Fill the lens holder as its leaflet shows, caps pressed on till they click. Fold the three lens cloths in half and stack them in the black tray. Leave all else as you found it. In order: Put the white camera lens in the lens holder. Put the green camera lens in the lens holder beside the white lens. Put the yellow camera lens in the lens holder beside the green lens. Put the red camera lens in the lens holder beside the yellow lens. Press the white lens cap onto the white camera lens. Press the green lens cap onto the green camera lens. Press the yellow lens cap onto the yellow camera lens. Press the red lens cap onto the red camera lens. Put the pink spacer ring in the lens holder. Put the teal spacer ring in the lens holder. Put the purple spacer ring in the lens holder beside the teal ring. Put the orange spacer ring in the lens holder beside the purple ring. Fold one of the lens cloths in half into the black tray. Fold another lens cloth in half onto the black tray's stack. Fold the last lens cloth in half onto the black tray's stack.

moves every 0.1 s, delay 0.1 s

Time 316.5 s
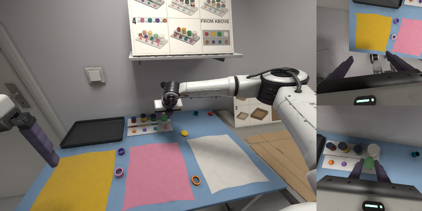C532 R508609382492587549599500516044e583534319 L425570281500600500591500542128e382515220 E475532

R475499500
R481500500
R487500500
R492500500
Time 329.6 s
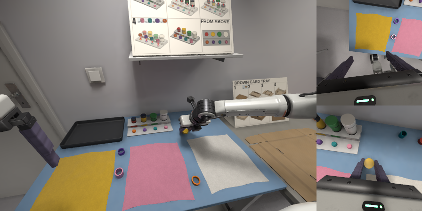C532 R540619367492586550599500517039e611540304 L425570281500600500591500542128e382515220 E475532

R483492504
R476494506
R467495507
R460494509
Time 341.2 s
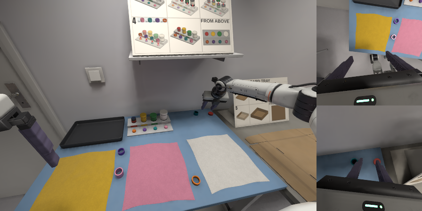C532 R590614413507587549599501486051e605543309 L425570281500600500591500542128e382515220 E475532

R520506506500502499500
R513507504
R509510503501501500500
R504514501
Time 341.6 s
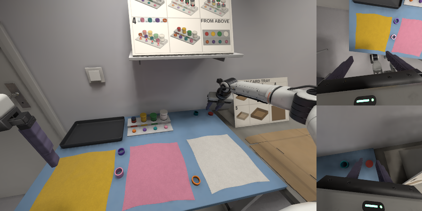C532 R597617415508587549599500484051e605544309 L425570281500600500591500542128e382515220 E475532

R501516501
R500515500
R500511500
R500508500
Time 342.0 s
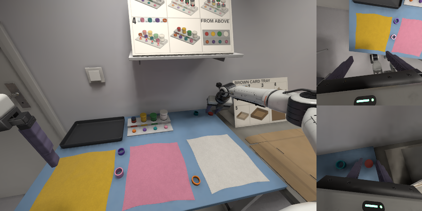C532 R598624415508587549599500483051e604547310 L425570281500600500591500542128e382515220 E475532

R500504500
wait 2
R500500500500500500460
R500500500500500500460
R500500500500500500460
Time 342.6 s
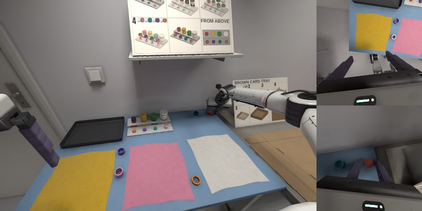C532 R598625416508586549599500483051e603547310 L425570281500600500591500542128e382515220 E475532

hold
R500500500500500500460
hold
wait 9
R500496500e500495501
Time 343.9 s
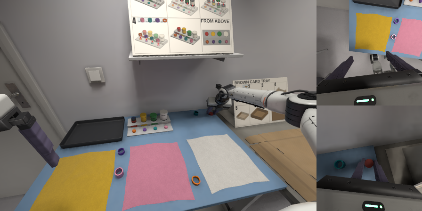C532 R598625415508586549599500483034e603547310 L425570281500600500591500542128e382515220 E475532

R500490500
R499485500
R499483499
R496484497
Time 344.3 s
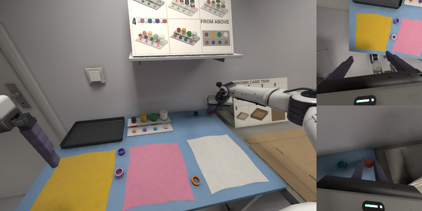C532 R597621416508586550599500483034e604546310 L425570281500600500591500542128e382515220 E475532

R492489496500499500500
R486494493499497500500
R480496490499496500500
R472497485500496500500
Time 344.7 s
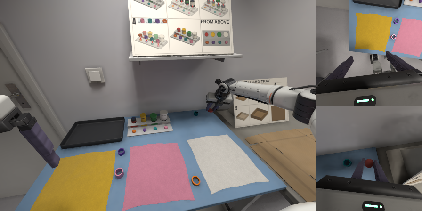C532 R591616412507587549599500487034e606543308 L425570281500600500591500542128e382515220 E475532

R466497481500495500500
R461496480500494500500
R460497480499494500500
R459497479499493501500e500496500
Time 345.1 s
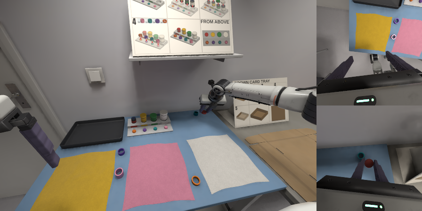C532 R575615404503586550600499495034e609542306 L425570281500600500591500542128e382515220 E475532

R459496479500493501500e499495501
R459496479500494500500e498496501
R459497479499494500500e494495504
R459498479499493500500
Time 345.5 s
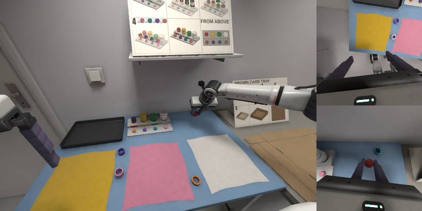C532 R559613396499586550600500503034e609540306 L425570281500600500591500542128e382515220 E475532

R459496479500493500500
R459496480500494501500
R458498482499495501500
R456498485499496500500
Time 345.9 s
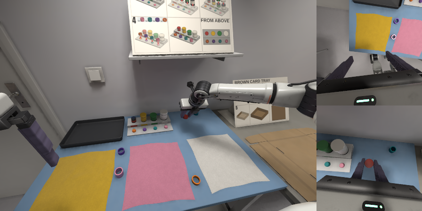C532 R541611387494586550599500512034e605538308 L425569281500600500591500542128e382515220 E475532

R456498489500497500500e474494516
R455499492e471493516
R455500495500499500500e467494516
R455501496e462496516
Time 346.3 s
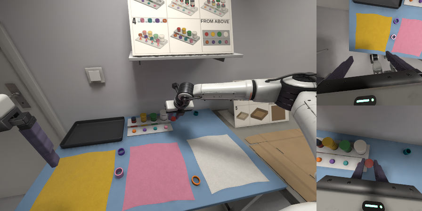C532 R522611383492587549599500516034e594536315 L425570281500600500591500542128e382515220 E475532

R454500497
R454499497
R454500497
R454500497
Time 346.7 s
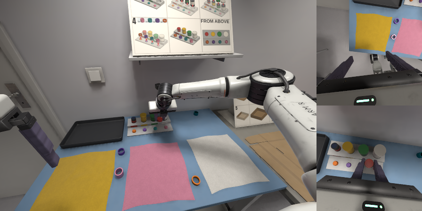C532 R499611381492587549599500516034e573535322 L425570281500600500591500542128e382515220 E475532

R454499497
R456500497
R457500497
R462500497e464500498
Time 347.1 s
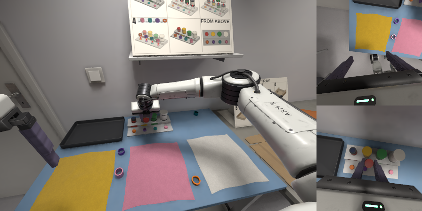C532 R482611380492587549599500516034e559536324 L425570281500600500591500542128e382515220 E475532

R468500498
R474499499
R479500499
R486499499
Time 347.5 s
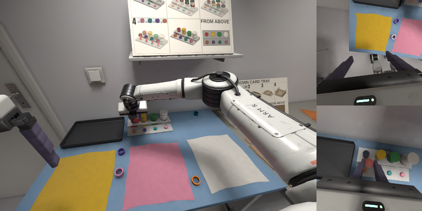C532 R468611379492587549599500516034e543538322 L425570281500600500591500542128e382515220 E475532

R492500499
R497500500
hold
hold
hold
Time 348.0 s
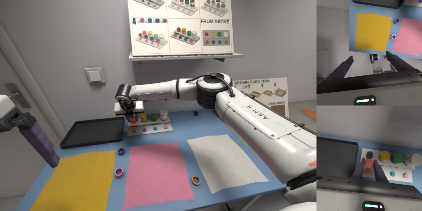C532 R465611379492587549599500516034e541538322 L425570281500600500591500542128e382515220 E475532

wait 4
R499500504
R499500508
R497501514
R496501518
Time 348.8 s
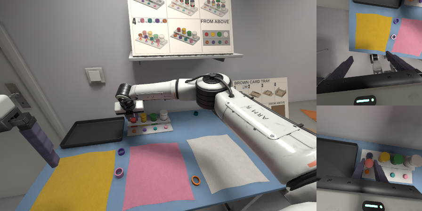C532 R465611381492587549599500516034e540539322 L425570281500600500591500542128e382515220 E475532

R497500517
R498500513
R499502509
R499504505
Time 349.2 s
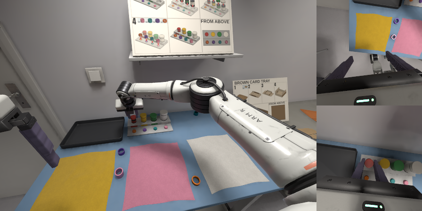C532 R464611388492587549599500516034e535542321 L425570281500600500591500542128e382515220 E475532

R499504502
R500504500
R500504500
R500504500
